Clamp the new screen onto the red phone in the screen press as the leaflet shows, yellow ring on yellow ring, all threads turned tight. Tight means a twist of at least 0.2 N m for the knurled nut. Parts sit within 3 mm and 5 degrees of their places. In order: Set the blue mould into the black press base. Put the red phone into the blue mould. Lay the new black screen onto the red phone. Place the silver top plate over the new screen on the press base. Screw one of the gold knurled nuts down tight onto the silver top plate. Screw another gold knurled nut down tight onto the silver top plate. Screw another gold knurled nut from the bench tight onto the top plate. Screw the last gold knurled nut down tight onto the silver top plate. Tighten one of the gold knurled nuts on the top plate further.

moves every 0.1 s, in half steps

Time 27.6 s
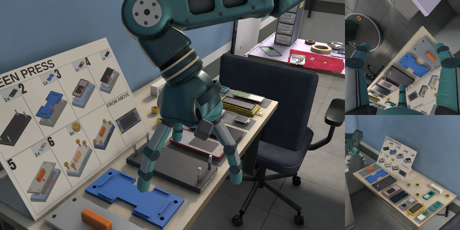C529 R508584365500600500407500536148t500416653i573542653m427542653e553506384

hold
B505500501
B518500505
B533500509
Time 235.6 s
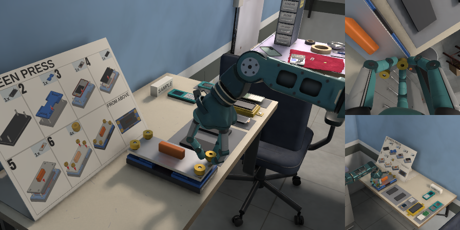C529 R527620420501600500600499497026t500478652i519511652m484509652e600560383

R499500502500390500500t500498500i502501500m498501500
R499500502499380502500i502501500m498501500
R497500503499374502500
R497500503499374502500m498501500
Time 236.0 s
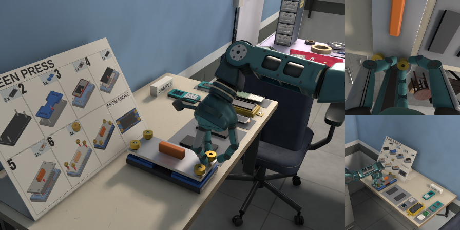C529 R527620420500600500568500573030t500477652i521512652m482511652e593556391

R498498501500374500500m498501500
R500498500498374499500t500499500m498501500
R498498499499374498500
R498498499500374500500
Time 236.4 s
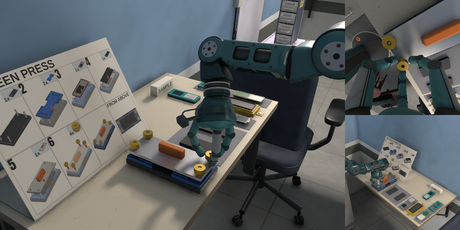C529 R527620420500600500486500599032t500476652i521512652m480512652e578546401

R498498499500374500500
R501500498500374500500
R501500498500374500500
R501500498500374500500
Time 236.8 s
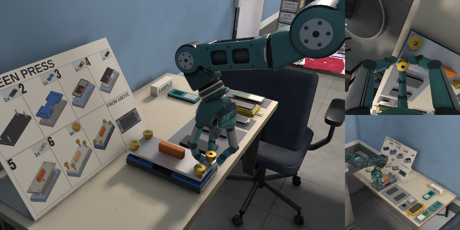C529 R527620420499600500414500551032t500476652i521512652m480512652e566536401

R498498499501376498500
R499500498501376498500
R501500498500374500500
R502500499502374501500
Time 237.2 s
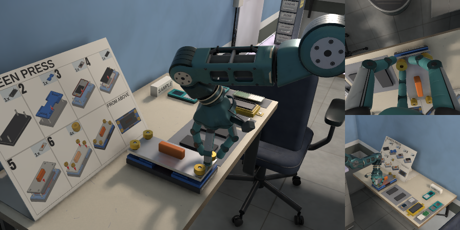C529 R527620420500600499406500465032t500476652i521512652m480512652e568541392

R502500501502374501500
R502500499500374500500
R502502499500374500500
R502502501500374500500
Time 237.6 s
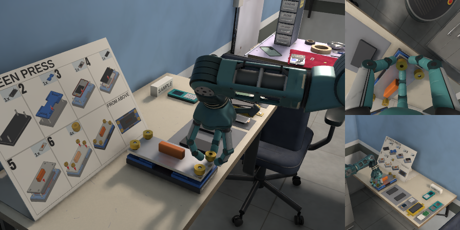C529 R527620420500600499469499405032t500476652i521512652m480512652e581553383

R502500501502374501500
R502500501499376502500
R502500499499382502500
R500500500499390502500
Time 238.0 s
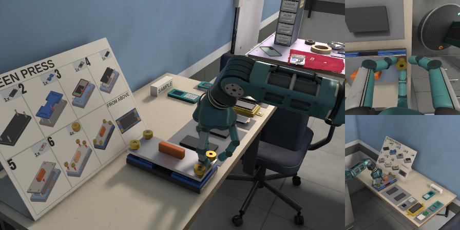C529 R527620420501600499552499415032t500476652i521512652m480512652e596559380

R499500502501410502500
R499500504501448502500
hold
hold
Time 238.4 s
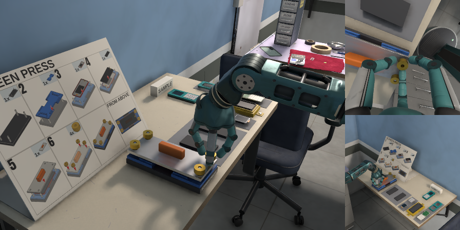C529 R527620420500600500577500436032t500476652i521512652m480512652e600560380

hold
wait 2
R502500499
hold
R502500499
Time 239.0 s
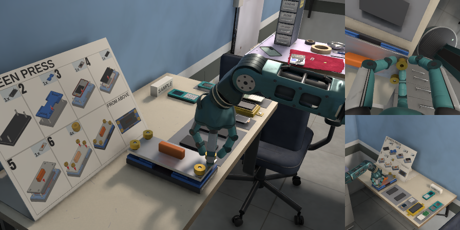C529 R527620420500600500576500435032t500476652i521512652m480512652e600560380

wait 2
Rt500502500i499500500
R500500500500504500500t500505500i496498500m503498500
R500500500500512500500
R500500500500526500500t500500499
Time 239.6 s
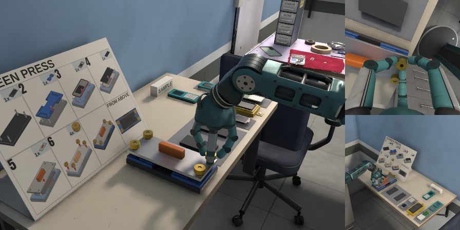C529 R528620420500600500575500434028t500478653i520511652m481511652e600560380

R501502498501558498500t500503498i498499499m501499499
R501502498499588498500t500506497i495497497m505497497
R500500500500610500500t500509497i492496496m507496496
R500500500500620500500t500510496i492496496m508496496
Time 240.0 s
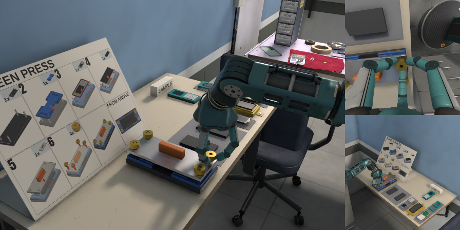C529 R528620420500600499528499404023t500478652i516509651m483510651e594558380

R500498500501624498500t500509497
R500498500501624498500i494497497
R502498501501626498500
R502498499500626500500
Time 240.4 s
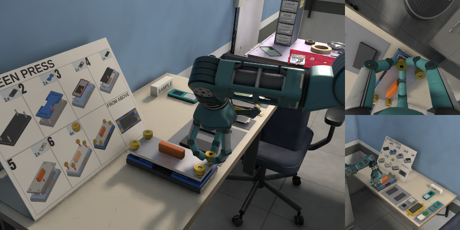C529 R527620420500600500443500418022t500479652i515509650m483510651e579551384

R502498499500626500500
R502498499499624498500
R504498499499624498500
R504498499498624499500
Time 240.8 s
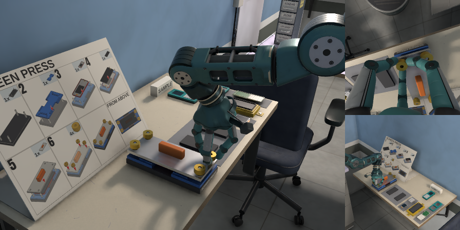C529 R527620420500600500400500492022t500480652i515509650m483510651e566540394

R504498499500626500500
R504498499498624499500
R505498497498624499500
R502498499499626502500t500506497i492497496m509495496
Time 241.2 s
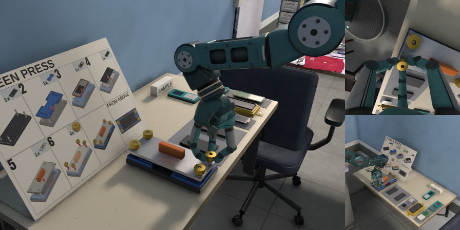C529 R527620421501600500423500564022t500481652i517510651m483510651e567536402

R502500499499626502500i491496496
R502500499499624502500i491496496m509496496
R503500497499626502500i490497496m508496496
R503500497501626502500i490497496m508497496
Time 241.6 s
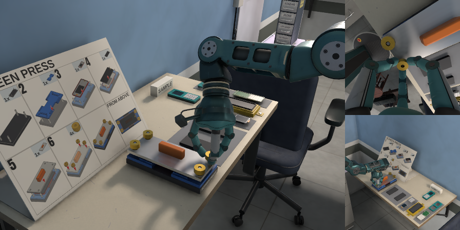C529 R527620421501600500511500599022t500481652i517510651m484509651e580547400

R503498497501626502500i490497496m508497497
R503498497501626502500i490497496m508497497
R503498497501626502500i490497496m508497497
R503498497501626502500i490497496m508498497
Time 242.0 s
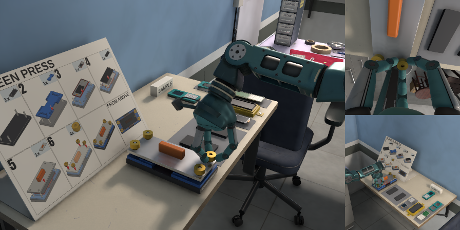C529 R527620421501600500584499554022t500480652i517510651m484509651e594556390

R503498497501620502500i490497496m508498497
R503498497502612501500i490497496m508498497
R501498498504592501500i490497496m507499497
R501498498503552503500i490497496m507499497
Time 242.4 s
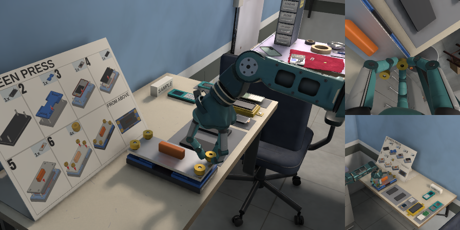C529 R527620420501600499598498480022t500480652i517510651m485509651e600560383

Ri490497496m508499497
Ri490497495m508499496
Ri490497496m508499497
R501498498502498501500t500504498i494498497m505499498
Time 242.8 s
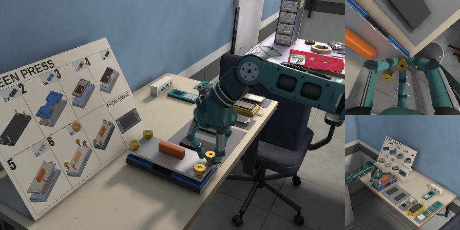C529 R527620420500600499596499472022t500480652i517510651m484509651e601560382

R501498498502492501500t500501500i499500500m501500500
R502500499502472501500t500499500i501500500m499500500
R502500499502436501500t500498500i501501500m498501500
R502500501502404501500
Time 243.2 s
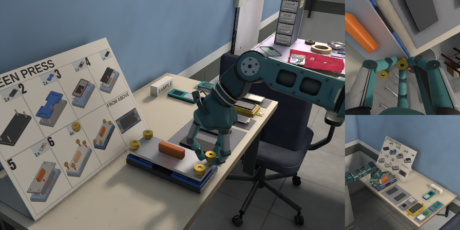C529 R528620420501600500600499502026t500477652i519511651m483510651e600560383

R499500502499386502500
R497498503499378502500
R498498501499374502500
R498498501500374500500
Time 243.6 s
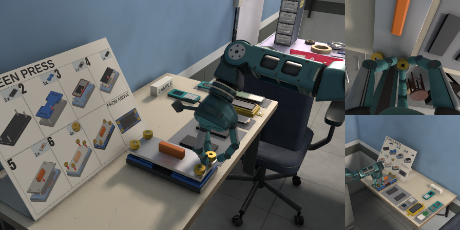C529 R528620420500600500563500578028t500477652i520511652m483510651e592555392

R498500499500374500500
R498500499500374500500
R500500500498374499500
R500498500498374499500i498499499
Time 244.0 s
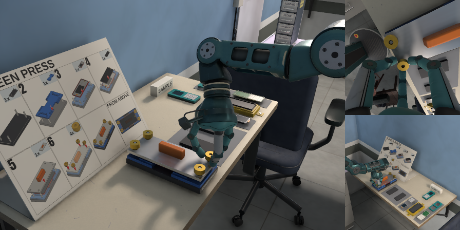C529 R528620421500600500479500598028t500477652i520511652m482510651e578545401

R501498498498374499500
R499498496500376500500
R499498496501376498500
R499500498500374500500
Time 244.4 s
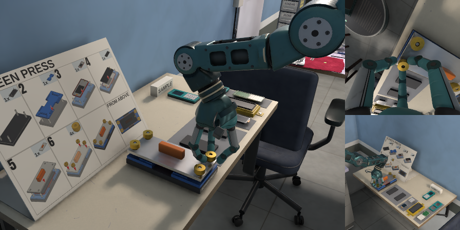C529 R528620420500600500411500545028t500477652i519511651m481511651e566536401

R499500498500374500500
R501502498500374500500
R501502498502374501500m502499499
R501502498501374502500i500500501m503498499
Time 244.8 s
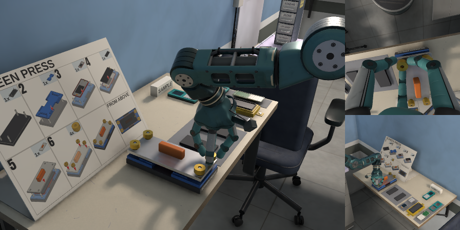C529 R527620420500600499405500469027t500477652i518510651m481511651e568542391

R501500498501374502500
R502500499501374502500
R502502499501374502500
R502502499499372502500m503498499
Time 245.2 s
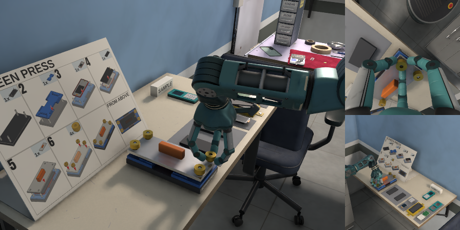C529 R528620420501600499475499403027t500477652i518510652m482510651e583553383

R500500500499372502500
R500500500501376502500
R500500500501382504500
R500500500499390504500
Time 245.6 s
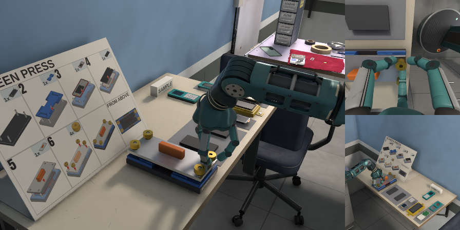C529 R528620420502600500557498418027t500476652i518510652m483510651e596559380

R499498502498420506500t500502499
R498498501501462504500
hold
hold
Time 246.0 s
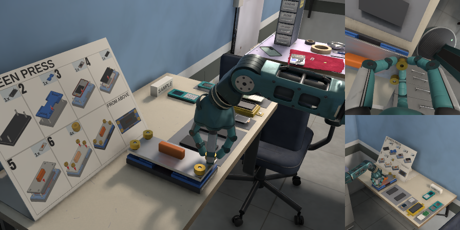C529 R527620420501600500576500435026t500477651i518510652m483510651e600560380

R500500500499500502500m501500499
Rt500501500
Rt500498501i499499501m497501502
Rt500501500i498499499m500500501
R501500498500504500500t500503499i495497498m504498499
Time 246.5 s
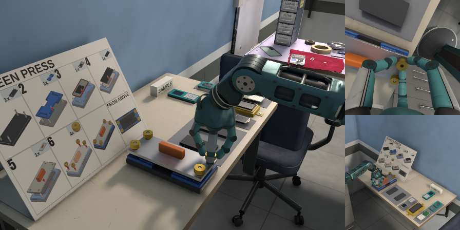C529 R527620420500600500576500435027t500477652i518510652m482510651e600560380

R501500498500514500500t500504499
R501500498500530500500t500503499m503498499
R501500498498562499500t500503499i496498498m503498499
R501500498498590499500t500505498i494497497m505497498
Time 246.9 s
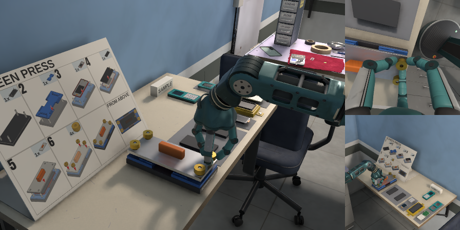C529 R528620420500600499560500420023t500478652i516509651m484509651e598560380

R500500500501610498500
R500500500501620498500t500507497i494496497m506496497
R500498500501624498500i493496497m507496496
R502498501500626500500t500507497m508495496
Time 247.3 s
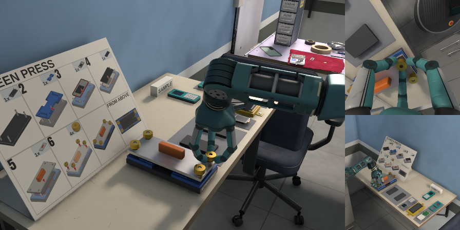C529 R527620420500600499482499402022t500478651i515509651m484509651e586555382

R502498501500626500500
R502498501501626498500
R502498501499624498500
R504498499499624498500
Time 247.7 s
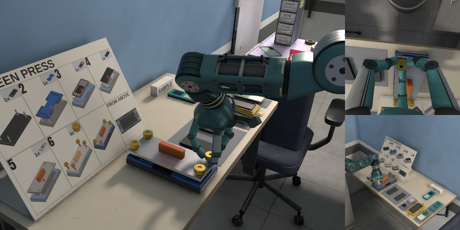C529 R527620420499600500412499452022t500479651i515509651m484509651e571545389

R504498499498624499500
R504498499498626499500
R505498497498626499500
R505498497498624499500
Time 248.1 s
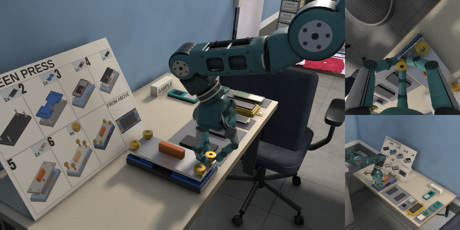C529 R527620421500600501407500538022t500479651i516509651m484510651e565536399

R505498497498624499500
R505500497498626499500i492495496m509494495
R505500497499626502500
R505500497499626502500t500505498
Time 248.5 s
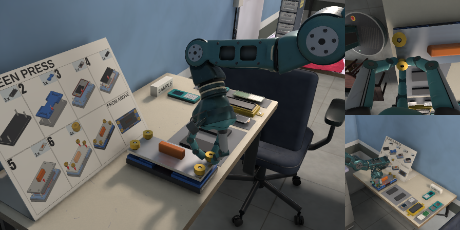C529 R527620421501600501470500595022t500480651i516509651m484509651e573541402

R504498495499626502500
R504498495499626502500m508495496
R504500495501626502500
R503500497501626502500i490494495
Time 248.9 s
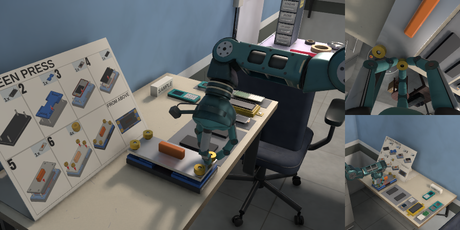C529 R527620421502600500545499589022t500480651i517510652m484509651e588553395

R501498496501626502500
R501498496501626502500
R501498496501620502500
R501498496503612503500
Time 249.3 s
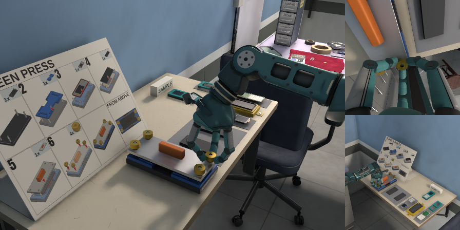C529 R528620421502600499599498511022t500479651i516509651m485509651e598559386

R501498496503586503500
R499498498503546503500
hold
R501498498501502502500
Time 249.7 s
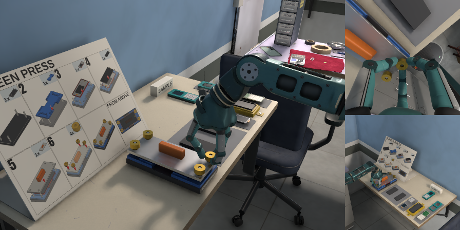C529 R528621420501600499596499472022t500479651i516509651m485509651e601560382

hold
hold
R501498498502494501500t500503499i495497498m504498498
R501500498502480501500t500501500i499500500m501500500
